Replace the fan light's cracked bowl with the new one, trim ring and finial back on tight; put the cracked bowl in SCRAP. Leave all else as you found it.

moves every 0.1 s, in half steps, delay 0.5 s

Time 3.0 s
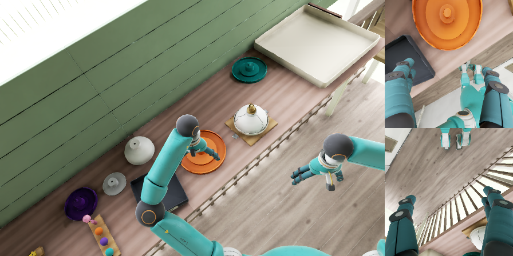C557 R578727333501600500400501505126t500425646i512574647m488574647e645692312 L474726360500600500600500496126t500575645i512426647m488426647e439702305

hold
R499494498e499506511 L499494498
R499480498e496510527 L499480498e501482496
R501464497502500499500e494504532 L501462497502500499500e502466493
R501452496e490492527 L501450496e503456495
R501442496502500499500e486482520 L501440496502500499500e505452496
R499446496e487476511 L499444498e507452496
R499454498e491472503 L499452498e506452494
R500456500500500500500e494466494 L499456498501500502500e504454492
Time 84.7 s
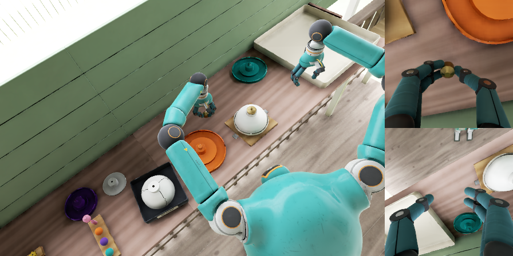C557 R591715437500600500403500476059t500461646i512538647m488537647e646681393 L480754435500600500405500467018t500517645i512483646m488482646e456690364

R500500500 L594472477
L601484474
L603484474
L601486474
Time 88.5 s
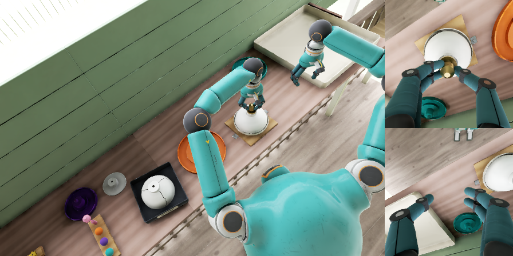C557 R591716437500600500403500476059t500461646i512538647m488537647e646681393 L533733422500600500400500491017t500517645i512483646m488482646e482675368

L500500500500610500500
L500500500500612500500
L500500500500612500500
L500500500500610500500
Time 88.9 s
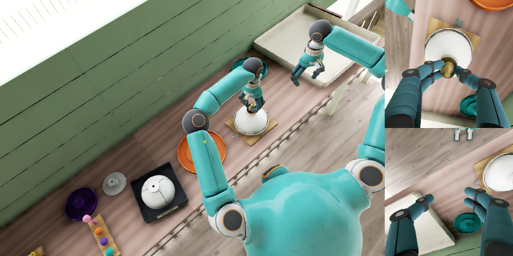C557 R591716437500600500403500476059t500461646i512538647m488537647e646681393 L533733423500600500418500558017t500517645i512484646m488482646e480679370

L500500500500610500500
L500500500500610500500e501508504
L499500498500610500500
L499500498500610500500
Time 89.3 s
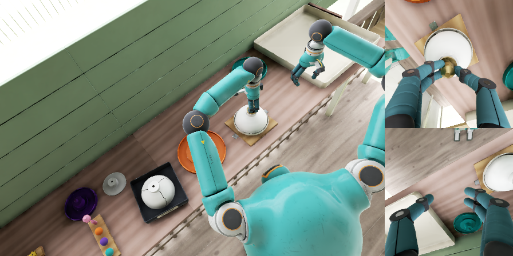C557 R591716437500600500403500476059t500461646i512538647m488537647e646681393 L533733423500600500498500600017t500517645i512484646m488483646e479683372

L499500498500610500500
L499500498500610500500
L499500498502612499500
L499500498500612500500
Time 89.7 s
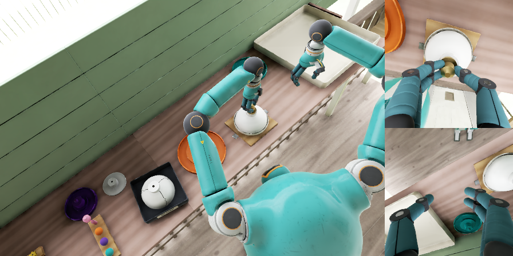C557 R591716437500600500403500476059t500461646i512538647m488537647e646681393 L533733423500600500572500569017t500517645i512484646m488483646e479687373

L499500498500610500500
L499500498500610500500
L499498498500610500500
L497498499500610500500e497500499
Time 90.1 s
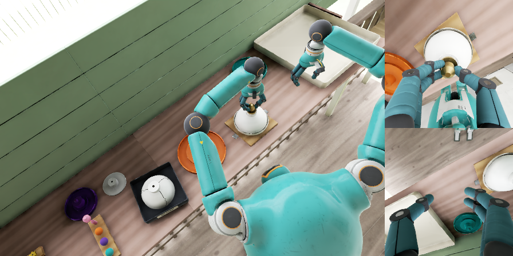C557 R591716437500600500403500476059t500461646i512538647m488537647e646681393 L534733423500600500600500493017t500517645i512484646m488483646e479690375

L497496499500610500500e498486494
L497494499502610499500
L497494499502610499500
L497494499500606500500
